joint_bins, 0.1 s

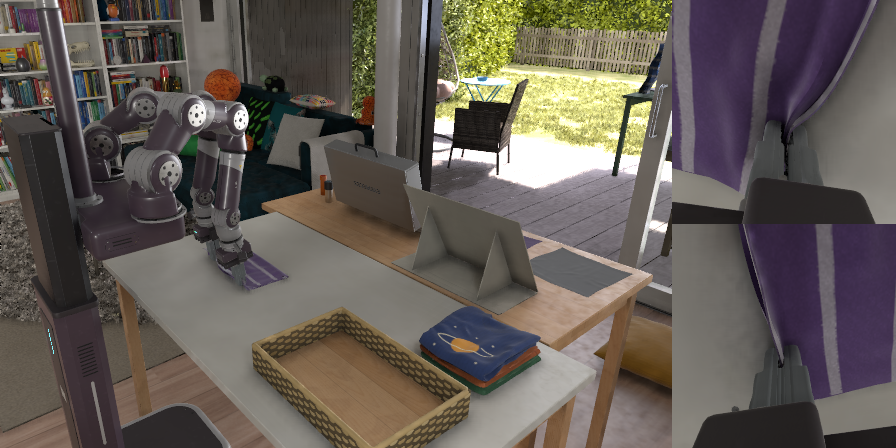R joints -19 42 49 104 0 -25 -72, 311 -106 819, 16 5 -99, 99 -1 16, 3. L joints -19 54 29 109 7 -19 -79, 337 105 814, 11 0 -99, -99 0 -11, 7. Torso joints 807. Base. Camera -389 -1432 1602, 58 72 -38, 78 -63 0

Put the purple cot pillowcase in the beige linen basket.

129 126 127 129 128 129 128 0 128 126 127 129 129 130 127 21 128 128 128 128
